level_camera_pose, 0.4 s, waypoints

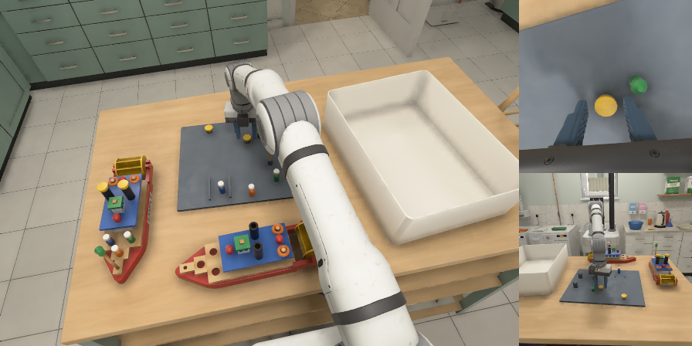R -76 754 736, 0 100 0, 100 0 -6, 41. Base. Camera 796, -4 79 61, 100 5 0
R481689434500600500600500494041 B500500500

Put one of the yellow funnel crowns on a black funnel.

R481690434 B499500500
